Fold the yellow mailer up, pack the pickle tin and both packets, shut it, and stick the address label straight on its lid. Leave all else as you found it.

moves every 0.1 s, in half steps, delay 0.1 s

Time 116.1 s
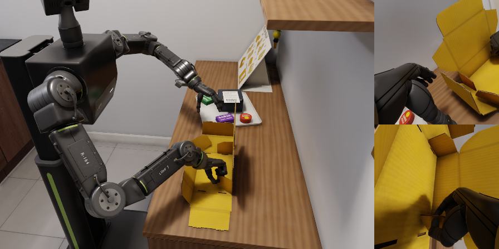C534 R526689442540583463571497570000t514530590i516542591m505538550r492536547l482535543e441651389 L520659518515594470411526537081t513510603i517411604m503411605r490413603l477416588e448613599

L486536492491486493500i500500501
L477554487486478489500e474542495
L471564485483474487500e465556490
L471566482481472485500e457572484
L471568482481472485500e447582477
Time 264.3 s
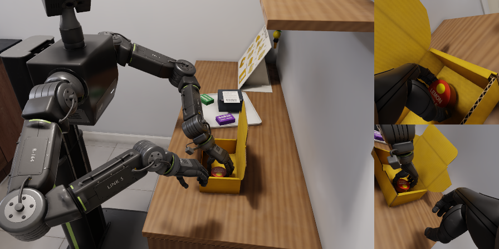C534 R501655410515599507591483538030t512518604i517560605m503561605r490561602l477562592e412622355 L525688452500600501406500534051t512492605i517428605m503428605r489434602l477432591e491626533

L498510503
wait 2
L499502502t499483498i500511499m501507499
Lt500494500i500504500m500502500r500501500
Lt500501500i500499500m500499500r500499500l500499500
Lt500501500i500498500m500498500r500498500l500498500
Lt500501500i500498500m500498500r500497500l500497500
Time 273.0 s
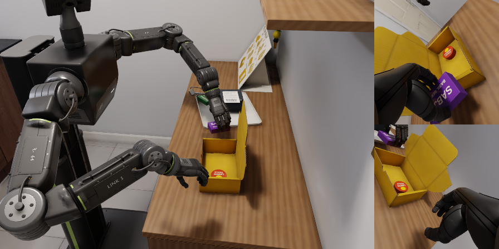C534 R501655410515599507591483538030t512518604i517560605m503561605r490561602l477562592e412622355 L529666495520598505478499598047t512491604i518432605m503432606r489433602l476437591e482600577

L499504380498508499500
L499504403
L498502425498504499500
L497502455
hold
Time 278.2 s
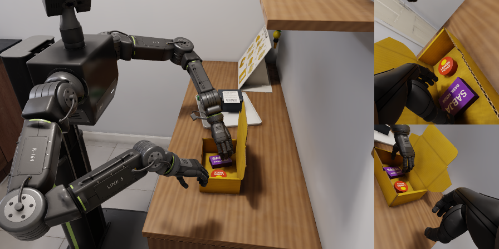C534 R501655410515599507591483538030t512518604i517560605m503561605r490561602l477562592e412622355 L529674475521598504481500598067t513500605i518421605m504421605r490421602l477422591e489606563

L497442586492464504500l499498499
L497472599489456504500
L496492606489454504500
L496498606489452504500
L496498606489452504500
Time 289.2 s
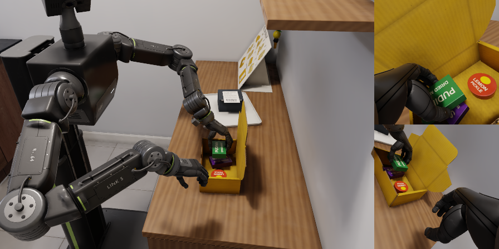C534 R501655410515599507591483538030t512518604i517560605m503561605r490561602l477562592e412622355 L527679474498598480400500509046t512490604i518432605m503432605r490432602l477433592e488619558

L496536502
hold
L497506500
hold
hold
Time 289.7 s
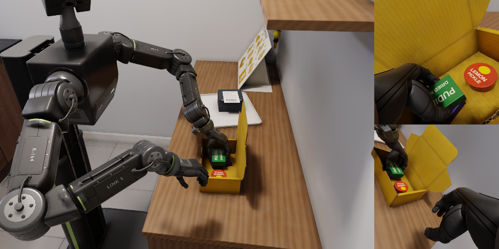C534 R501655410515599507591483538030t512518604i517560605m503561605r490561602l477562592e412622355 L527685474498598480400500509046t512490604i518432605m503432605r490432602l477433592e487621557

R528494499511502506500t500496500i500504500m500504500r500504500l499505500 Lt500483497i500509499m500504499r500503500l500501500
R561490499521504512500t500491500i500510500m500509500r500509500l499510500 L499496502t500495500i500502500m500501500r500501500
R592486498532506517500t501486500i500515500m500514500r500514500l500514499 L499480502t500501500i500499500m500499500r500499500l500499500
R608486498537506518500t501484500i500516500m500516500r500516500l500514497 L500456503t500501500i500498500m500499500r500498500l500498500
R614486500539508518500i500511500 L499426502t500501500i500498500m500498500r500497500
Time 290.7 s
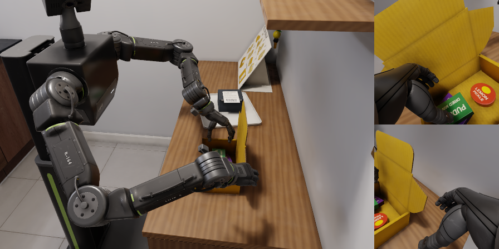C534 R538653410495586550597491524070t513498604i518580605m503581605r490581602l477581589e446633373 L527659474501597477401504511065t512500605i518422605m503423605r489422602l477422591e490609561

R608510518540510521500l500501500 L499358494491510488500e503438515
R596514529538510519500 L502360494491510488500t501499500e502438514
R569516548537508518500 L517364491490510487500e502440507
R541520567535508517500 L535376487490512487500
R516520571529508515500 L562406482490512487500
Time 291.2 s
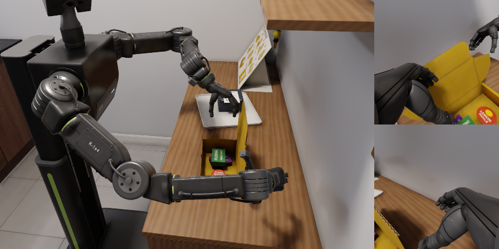C534 R557655418487567573598500518070t513498604i517580605m503581605r490581602l477582589e466628390 L531630472508595471403513518066t513500605i518421605m503422605r489421602l477421590e490596564

R505516562523506513500 L580438478490510490500
R499510540515504507500 L582466480492508491500
R500504520508502503500 L569480483493504492500
L543492490
hold
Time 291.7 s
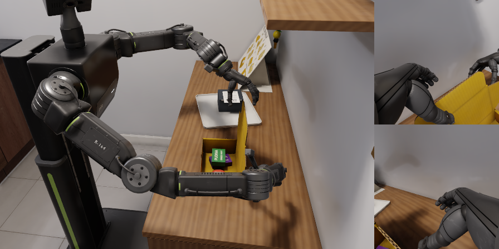C534 R558657426485557581599503516070t513498604i517580605m503581605r490581602l477582589e467630395 L546621467511593465405520523066t513500605i518421605m503422605r489421602l477421590e492594559

hold
R494498501
hold
hold
hold
hold
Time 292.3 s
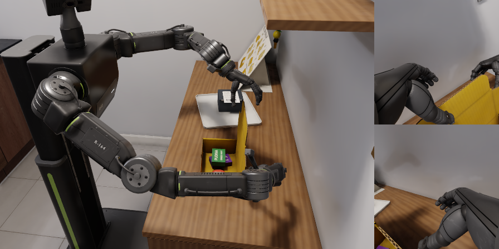C534 R558657426485558580599503515070t513498604i517580605m503581605r490581602l477582589e467630394 L546621467512593465405520522066t513500605i518421605m503422605r489421602l477421590e492594559

hold
R496496502 L497498500
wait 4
L497498500e501522496
Le503546487
Le501568483
Le499576479
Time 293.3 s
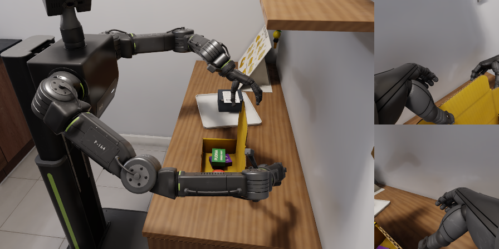C534 R558657426485558580599503515070t513498604i517580605m503581605r490581602l477582589e467631394 L546621467512593465405520522066t513500605i518421605m503422605r489421602l477421590e492600558

Le497576475
hold
hold
hold
hold
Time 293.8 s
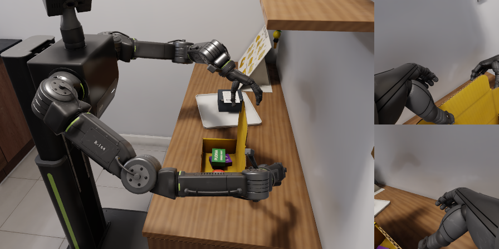C534 R558657426485558580599503515070t513498604i517580605m503581605r490581602l477582589e467631394 L546621467512593465405520522066t513500605i518421605m503422605r489421602l477421590e492610555

L497520500t500499500i500501500m500501500r500501500l500502501
L497540500502500501500t500493500i500506500m500507500r500506500l500507501
L497554500500500503500t500488500i500512500m500512500r500512500l500512501
L497554500t500488500i500512500m500512500r500512500l500511500
L496546502t500489500i500511500m500512500r500512500l500505500
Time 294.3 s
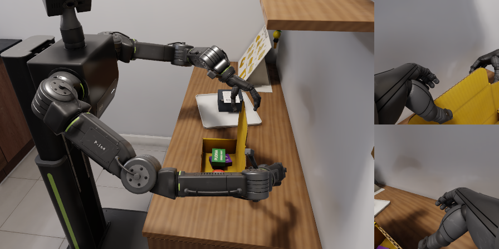C534 R558657426485558580599503515070t513498604i517580605m503581605r490581602l477582589e467631394 L546629467511593465404519522045t513490605i518432605m503432605r489431602l477433592e491613555

L496536502t500498500i500501500m500501500r500506500l500503500
L496522502t500491499i500505499m500502499r500504500l500503500
Lt500498500i500503500m500502500r500502500
Lt500499500i500501500m500501500
Lt500492499i500505500m500504500
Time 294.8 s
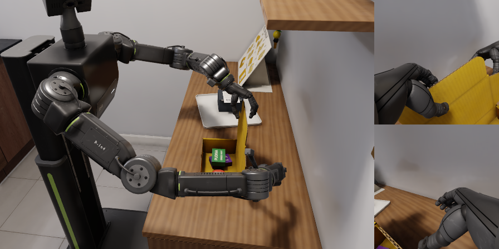C534 R558657426485558580599503515070t513498604i517580605m503581605r490581602l477582589e467631394 L546634467511593465404519522032t513483604i518438605m503438605r490439602l477437591e490616556

Lt500499500i500501500m500502500
Lt500493499i500504500
Lt500499500i500504500m500504500r500505500l500505500
Lt500497500i500505500m500505500
Li500505500m500505500r500506500l500505500
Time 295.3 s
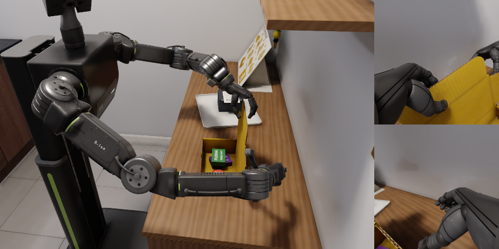C534 R558657426485558580599503515070t513498604i517580605m503581605r490581602l477582589e467631394 L546634467511593465404519522021t513477604i518444605m503442605r490442602l477441592e490616556

Lt500498501i500505500m500505500r500506500l500505500
Lt500498500i500505500m500505500r500506500l500505500
Lt500497500i500505500m500505500r500506500l500505500
Lt499496500i500505500m500505500r500506500l500505500
Li500505500m500505500r500506500l500504500
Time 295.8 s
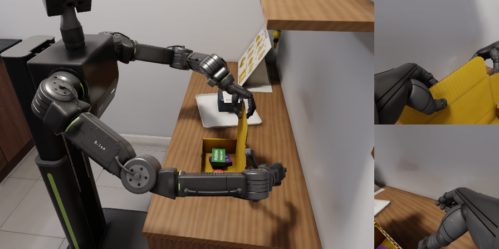C534 R558657426485558580599503515070t513498604i517580605m503581605r490581602l477582589e467631394 L546634467511593465404519522011t513474604i518451605m503450605r489451603l477448592e490616556

Lt500496500i500505500m500505500r500506500l500504500
Lt500495500i500506500m500505500r500505500l500505500
L497498500t500495500m500505500
Lt500498500i500502499m500502500l500505500
Lt501490496i499507497m500502498r500504499l500506500
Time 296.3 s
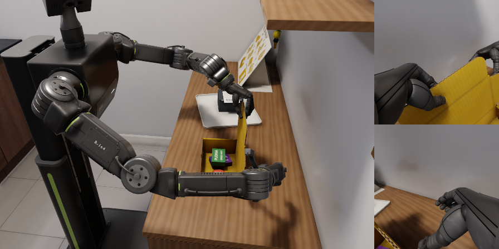C534 R558657426485558580599503515070t513498604i517580605m503581605r490581602l477582589e467631394 L546633467511593465404519522001t513470605i518456606m503457605r489458603l477454592e490616556

Lt502479490i499513494m500504497
Lt504470484i499515492m501506496
L499498502500500500500r500501500
L493498502499500494500t503471486i497516492m501506498r501503498l500501500
L482498504498500483500i499518492m500507497r501505498
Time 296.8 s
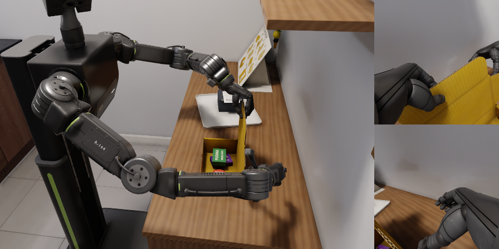C534 R558657426485558580599503515070t513498604i517580605m503581605r490581602l477582589e467631394 L546634467511593465404519522000t513467604i517457605m504458604r489460602l477459592e490616556

L470502502498500473500t503473487
L465504503497500468500
L465508503497500465500
L468512503497500465500
L470518502497500465500
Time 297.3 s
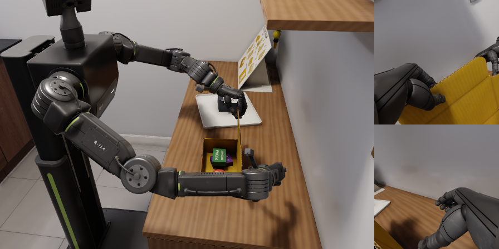C534 R557657426485558580599503515070t513498604i517580605m503581605r490581602l477582589e467631394 L541634468531588464411541522000t513468604i517457606m504459604r489461602l477460592e485622560

L472524501497500465500
L473530502498500463500
L477536500498500463500
L483542499497500465500e465548509
L487546500499500466500
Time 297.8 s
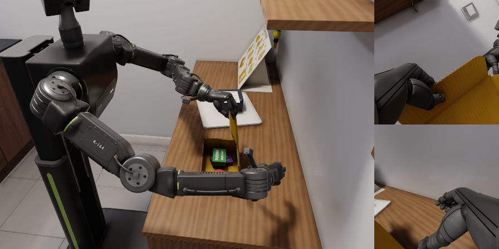C534 R557656427486558580599503516070t513498604i517580605m503581605r490581602l477582589e467630395 L535636468554575461426564521000t514466604i517456606m504458604r489461602l477460592e479631564

L493546499498500473500
L500538497
hold
L501510498500500497500
hold
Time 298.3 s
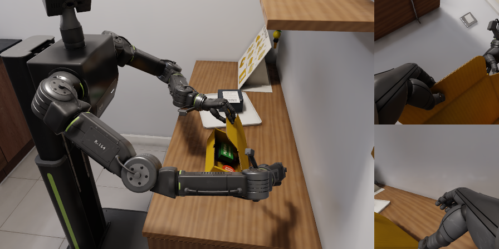C534 R558657427485558580599503515070t513498604i517580605m503581605r490581602l477582589e467630395 L535641468562568460434572520000t514466604i517456606m504458605r489460603l477460592e475636564

hold
hold
L500506500
R496498495498500499500t500503500i500497500m500497500r500498500l500498501
R490492470491502493500t500509500i500492500m500491500r500492500l500493503 L494506501
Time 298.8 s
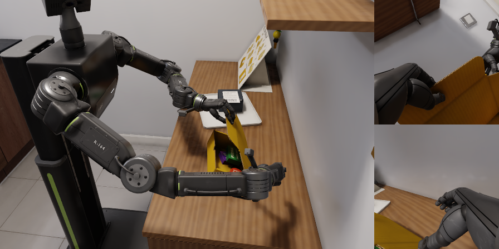C534 R557657426486558580599503515069t513498604i517580605m503580605r490581602l477582589e467631394 L535641468563567460435573520000t514466604i517456606m504458604r489461602l477460592e475636564

R482488438481502485500t500504500i500499500m500499500r500494500l500492503 L490504500
R470482411472502478500t500508500i500496500m500498500r500493500 L484504501
R456482403467502474500t500502500m500498500r500499500l500499500 L479504501
R430488421464502472500t500505500i500495500m500495500r500495500l500497500 L474504500
R404494448462502471500t500504500i500495500m500495500l500497500 L472504501
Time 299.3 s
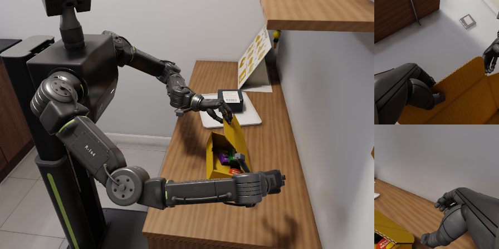C534 R551655410497574567599491514054t513507604i517573605m503574605r490573602l477574592e456634382 L531641468563567460435573520000t514466604i517456606m504458604r489461602l477460592e474637565

R376500477462502471500m500495500 L472504501
R361504496462500471500t500508500i500496500m500498500e349514414 L472506501
R357508508462500471500t500501500i500499500m500498500 L476506502
R363510518462500471500t500499500 L479506501
R378516537462500471500 L484506501
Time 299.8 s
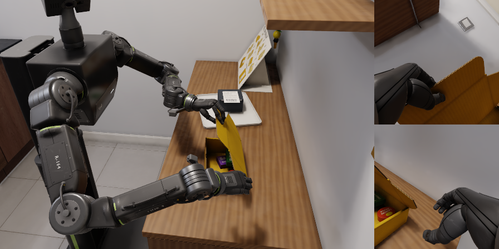C534 R524656406517589543595474517045t513512605i517569605m503569605r490569602l477571592e424636364 L525641468563567460435573520000t514466604i517456606m504458604r489461602l477460592e472638566

R399522558462500473500 L487506500t502473486m500506497r501503499
R425532586462498473500
R451540606464500472500
R473548613468500473500
R488554607474502478500
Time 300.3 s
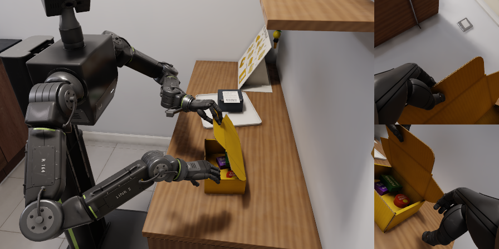C534 R510663423535592517589461525046t513510604i517569605m503569605r490569602l477571592e412646370 L524642468563567461434573520000t514466604i517456606m503458605r489461603l477460592e471639566

R498558584483502487500
R502556560 L500502500
R501540534
R501522516
hold
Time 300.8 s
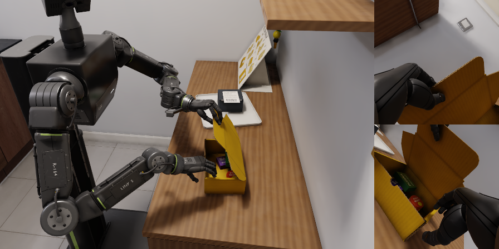C534 R510673435541591510587458528046t513510604i517569605m503569605r490569602l477571592e411657382 L524642469563567461434573520000t514466604i517456606m503458605r489461603l477460592e471639565

hold
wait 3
R501498498
R501500498
R501500498
hold
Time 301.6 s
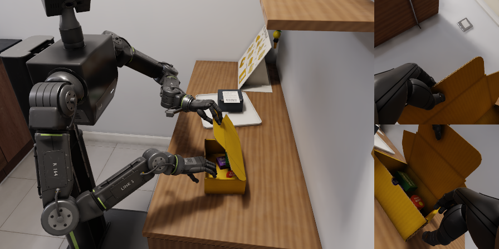C534 R511674435541591510587458528046t513510604i517569605m503569605r490569602l477571592e412657382 L524642469563567461434573520000t514466604i517456606m503458605r489461603l477460592e471639565

hold
R500510500 Lt503469482i498522490m501508496r501504498
R498520499 Lt504465477i498525487m501510495r502505498
R498526499 Lt505464475i498525486m501510494
R498526499 L503500500
R500520500 L513496500500500487500m498509495r501505497e501498498
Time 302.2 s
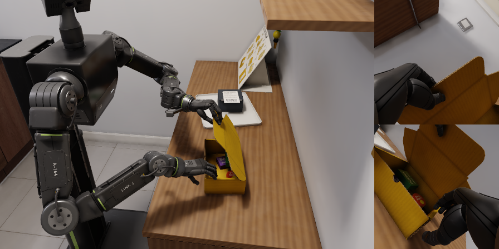C534 R511677434541591510587458528046t513510604i517569605m503569605r490569602l477571592e411657383 L524642469563567461434573520000t515466604i518456606m507458605r490461603l477460592e471639566

R499514502 L525490497498500473500e501502496
R497510500 L537486498499500466500
Rm501499501 L544486496497500465500
L545490497499500472500t503465477i497526486m498510494r501504498
Rm501497501 L544492496499500479500
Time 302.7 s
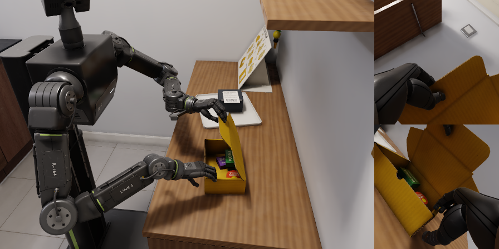C534 R511678435542590510586457528047t513510604i517569605m503571605r490569602l477571592e410657384 L530639468574554460449584519000t516465603i518455606m506458605r489461602l477460592e472640564

L544492499
Ri500499500m501495501 L544494499
Rm501494501 L546498500
L543506500500498497500e513494487
Rm500493500 L537512501
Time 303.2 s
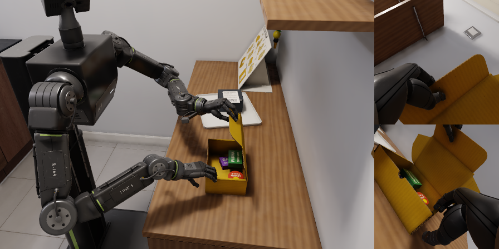C534 R511678434542590510586457528048t513510604i518569605m504572606r490569602l477571592e410657384 L539637467577549459454587519000t516465603i518455606m503458605r489461603l477460592e474639562

Rm500492499 L534518501
R502508501i500498500m500491499 L526524502t502466477m501511493r502506497l501502499
Rm501490499 L520528503
L513530503t501468478i496528485m501513493r502508496
Rm501489499 L505530504
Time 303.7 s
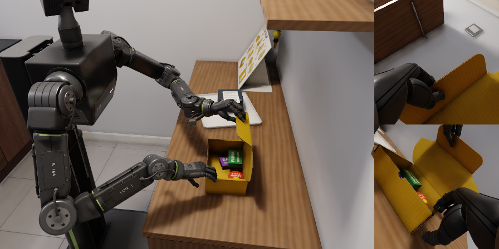C534 R511678434542590510586457528048t513510604i518569605m503572606r490569602l477571592e410657384 L544639467578548459456588519000t516463603i519454607m504456605r490458604l477460592e474639560

L482522504501498508500
Rm500488499 L459516507501498516500
Rm500488498 L444512507500498520500e490498520
L444512507500500520500
Rm501490498 L461512505501500516500t502465477i497525486l502500500
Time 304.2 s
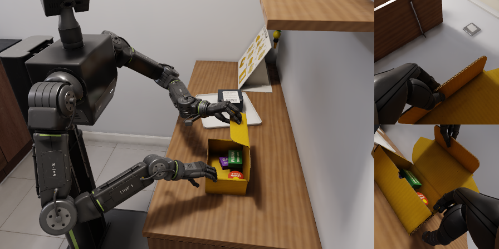C534 R511678434542590510586457528046t513510604i518568605m503569605r490569602l477571592e410657384 L538641467575552460451585519000t515466603i518456606m504456605r489458604l477461591e473640563

hold
hold
Li497524487l499501500
hold
hold
R499508502 L524496498499500507500t501467480i497522489m501511494r502508496l501501500
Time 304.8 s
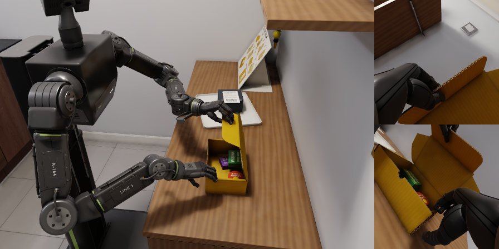C534 R511678434542590510586457528046t513510605i518568605m503569605r490569602l477571592e410657384 L534641468573556460448583520000t515466604i518456606m504457605r489458603l477461592e472639564

R498510503 L549484495500500513500t501470483i497521490m501510495
L579478493501498518500t500472484i497520490
Ri501500500 L595480492501498521500t500473485i498519491m501509495r501506497e548456474
R499510502m501491499 L593492491500500513500t499473486i498518491m498507496e540466471
L582504492500500500500t499474487i498517492l501500499e525486471
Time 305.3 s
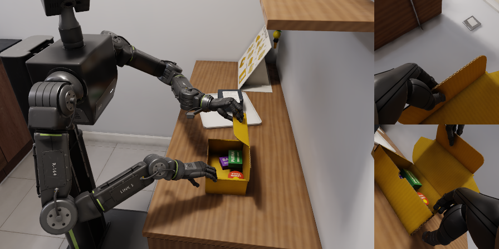C534 R511678435542590510586457528046t513510605i518568605m503568605r490569602l477571592e410658384 L546637466568562461440577520000t515466604i518456606m505457605r489460603l478461592e480633559

Rm501491500 L551520496498500486500t500476488i499518492l502501499e500518474
Ri499500500 L523532500497498475500m500508496e479542478
L499540502497498468500l502501499
L489544501497498465500t499478489
L486548502496500466500
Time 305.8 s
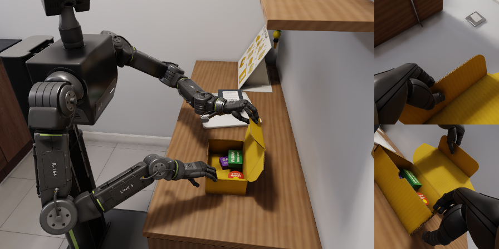C534 R511678435542590510586457528046t513510605i518569605m504568605r490569602l477571592e410657384 L555640465576552460452585519000t514465603i517455606m505456605r488459603l478460592e477639555

Rm500491500 L490550503495500471500
L496548502497500478500i499518492l501500500
L500544500499500484500
L500536500
Rm501492499 L496526502t503476488m499509496l498499500
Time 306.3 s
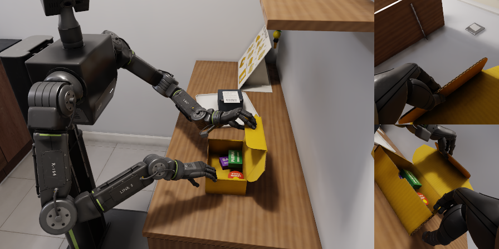C534 R511678435542590510586457528046t513510605i518569605m503568606r490569602l477571592e410657384 L554646466585535459470594517000t513466604i517455606m505455606r487456604l479459591e472646552

L480510503500500510500
L461498505500500520500
L441492508502500527500
L430494509502502530500e484496543
L434500507502502524500e486494537
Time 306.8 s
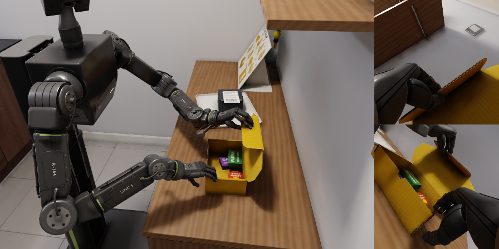C534 R511678435542590510586457528046t513510605i518569605m503569605r490569602l477571592e410657384 L548644466582540460464592518000t513466604i517454607m502453607r487455604l477458591e469646556

L447508507501502518500
L468514506
hold
hold
hold
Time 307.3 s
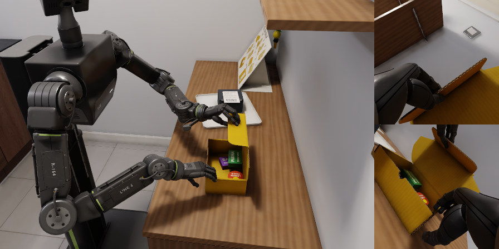C534 R511678435542590510586457528046t513510605i518569605m503569605r490569602l477571592e410658384 L538643467579546460458589519000t513466604i517454607m502453606r487455604l477458591e468646560

hold
R500504500 L507514501
R500494500500502503500 L510510500
R499478492508508506500i500499500 L510510500
R501460483517514508500m501493499
R510450467524522508500m500502500 L502512501499500507500
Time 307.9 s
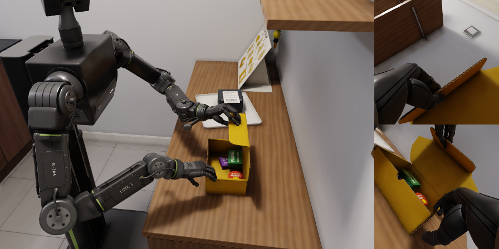C534 R511675433540591512588458523042t513510605i518568605m504561605r490569602l477571592e410657384 L540642467579546460458589519000t513466604i517454607m502454606r487455604l477458591e469646560

R522450459529526508500m500506501 L502512501
R535460449533528510500m499507501
R544468443533528510500
R549472440533530510500
R552474439533530510500
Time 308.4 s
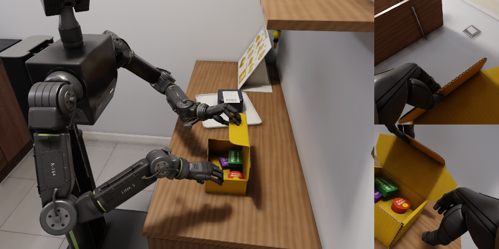C534 R517667423538589525592462496045t513510605i518568605m503568606r490569602l477571592e413657383 L540642467579547460457588519000t513466604i517454607m502454606r487455604l477458591e469645560

R554474443534530509500
R556476447534530509500
R561478454533530510500
R565480462533530510500
R572482472531530509500
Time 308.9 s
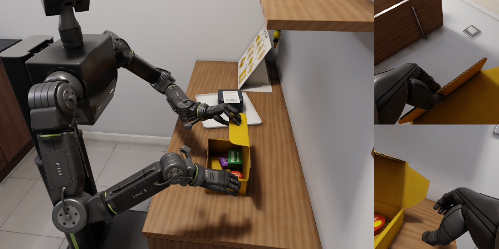C534 R530662412538584539591474467046t513510605i518568605m503568606r490569602l477571592e423657386 L540642467579547460457588519000t513466604i517454607m502454606r487455604l477458591e469645560

R574484479531530509500
R579486486531530509500
R580486488533530510500
R581486490534530509500
R578488494531530509500
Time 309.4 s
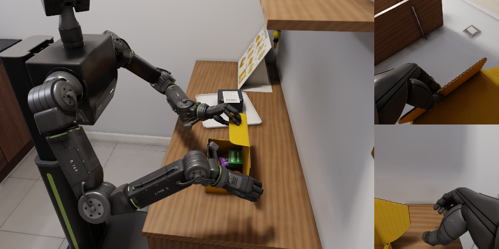C534 R546659409542576550582491444046t513510605i518568605m503568606r490569602l477571592e438656395 L540642467579547460457588519000t513466604i517454607m502454606r487455604l477458591e469645560

R564490509524524506500
R544492524515518504500
R519496535509510502500
R500496536
R484498531
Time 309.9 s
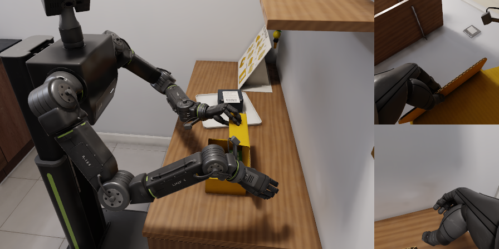C534 R555657413546570554575501434046t513510605i518568605m503568606r490569602l477571592e447655403 L540642467579547460457588519000t513466604i517454607m502454606r487455604l477458591e469645560

R473500525
R470500522500494500500
R470502525500486500500 Lr503508497
R474500528501476498500
R476500532502468497500t501497500
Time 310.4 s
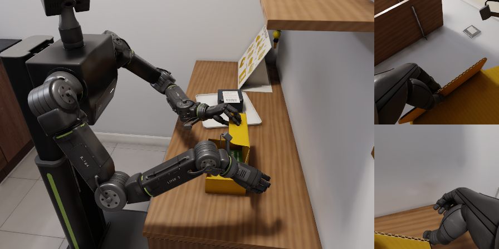C534 R549657418543570557579501439044t512512604i518568605m503568606r490569602l477571592e443657403 L540642467579547460457588519000t513466604i517454607m502454606r488455604l477458591e469645560

R479500534505462496500
R480500535508458496500t501496500
R486500535511458496500
R490498530511460496500
R494498521508472496500t501495500
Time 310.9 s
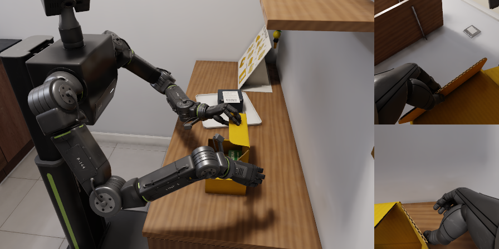C534 R545657425527566571593501464044t512512604i518568605m503568606r490569602l477571592e442656398 L540642467579547460457588519000t513466604i517454607m502454606r488455604l477458591e469645560

hold
Rt502494500
hold
Rt502493500
hold
